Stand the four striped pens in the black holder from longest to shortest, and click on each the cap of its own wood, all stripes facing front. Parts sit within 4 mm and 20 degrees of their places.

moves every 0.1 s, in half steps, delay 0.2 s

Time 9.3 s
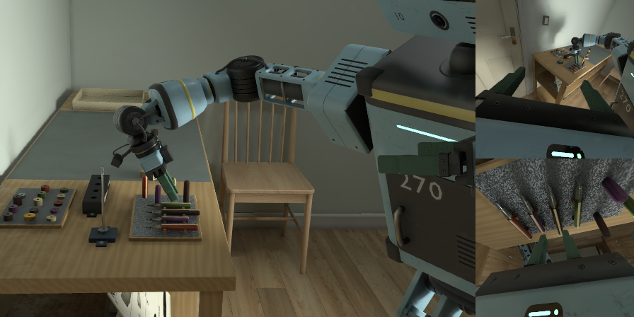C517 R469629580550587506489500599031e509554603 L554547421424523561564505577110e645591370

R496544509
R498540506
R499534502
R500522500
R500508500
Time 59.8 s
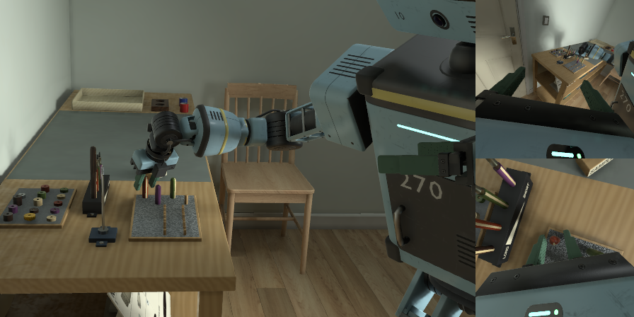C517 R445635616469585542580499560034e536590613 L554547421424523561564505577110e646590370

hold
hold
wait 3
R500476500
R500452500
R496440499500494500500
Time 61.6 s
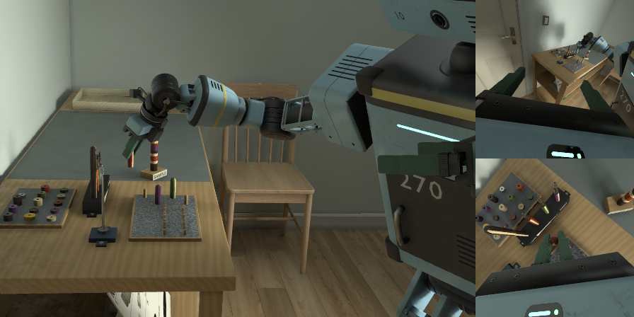C517 R432610613453586521539499592014e532581615 L554547421424523561564505577110e646591371

R470468488500462500500
R466470489502462501500
R463476490502464501500
R461490491500472500500
R460500493500482500500
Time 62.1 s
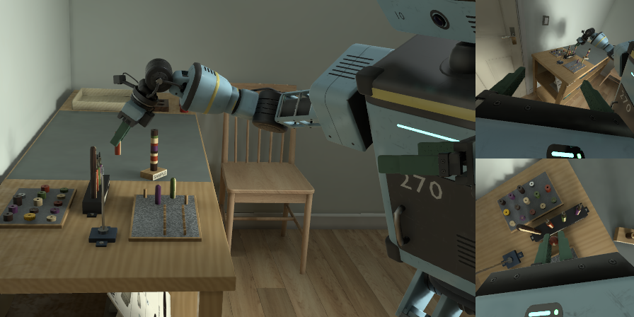C517 R424603610448585505508499600014e526575614 L554547421424523561564505577110e646591370

R472504495499492502500
R487502499
R497502501500500500500
hold
hold
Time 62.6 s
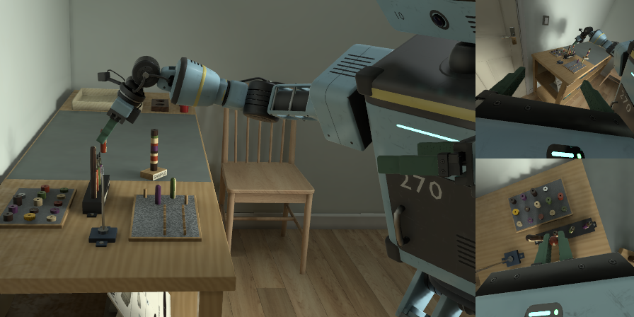C517 R417603609448585498496500600014e521571612 L554547421424523561564505577110e646590370

hold
hold
R491500496
R481500495
R477500493
R481504495
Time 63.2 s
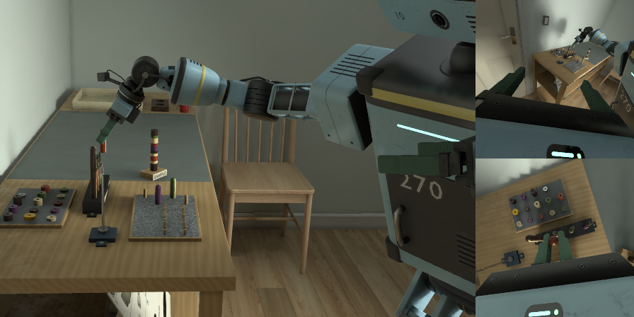C517 R416603608448585499496499600014e520568611 L554547421424523561564505577110e646590370

R488510497
R494516500
R498522499
R500524500
R502526501
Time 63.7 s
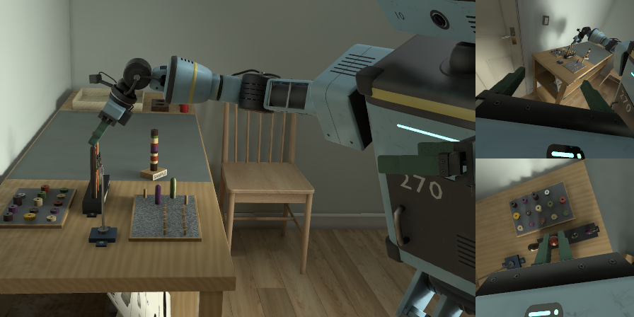C517 R412606607448585499496499600014e517566610 L554547421424523561564505577110e646590370

R502526501
R500516500
R500506500
hold
hold
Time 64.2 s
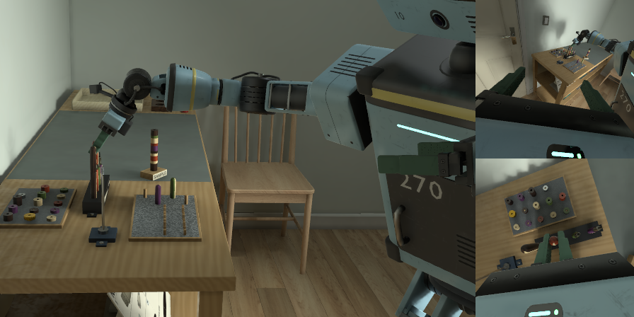C517 R412611607448585499496499600014e518567610 L554547421424523561564505577110e646590370

R500512500
R500524500
R500528500
R500526500
R502526501
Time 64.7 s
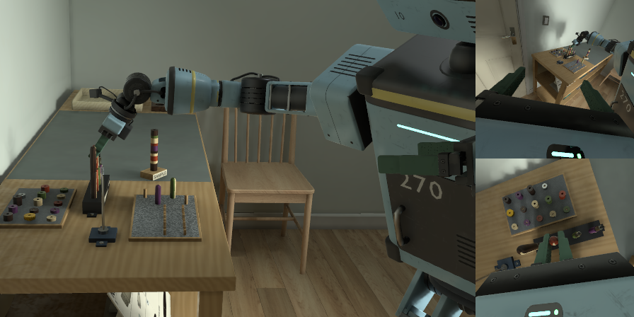C517 R412614607447585499496499600014e518567610 L554547421424523561564505577110e646590370

R501532503
R501532503
hold
hold
R503516503
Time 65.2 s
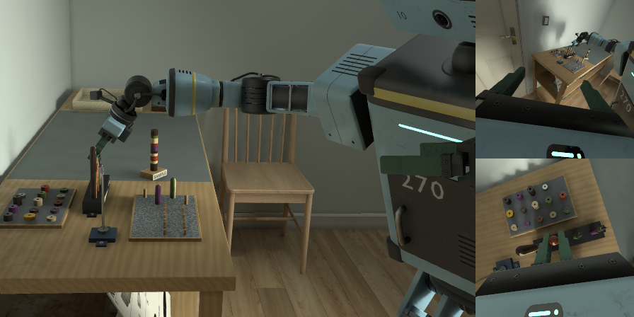C517 R412615607446584499496499600015e518567610 L554547421424523561564505577110e646591371

R503502503498500495514
R504500501
hold
hold
hold
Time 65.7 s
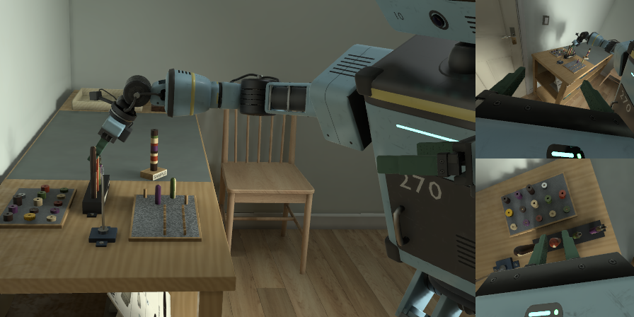C517 R412615607448585498496500600029e518568610 L554547421424523561564505577110e645591370

hold
hold
hold
hold
hold
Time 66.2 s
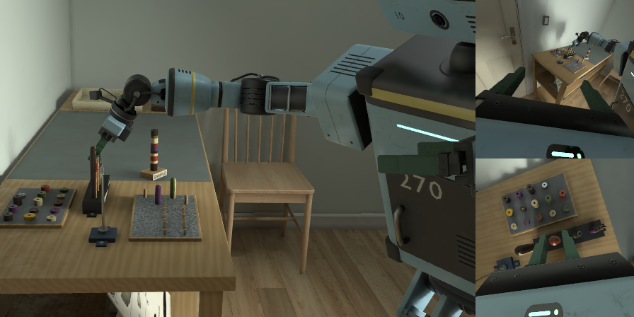C517 R412615607448585498496500600029e518567610 L554547421424523561564505577110e646590370

hold
hold
hold
hold
hold
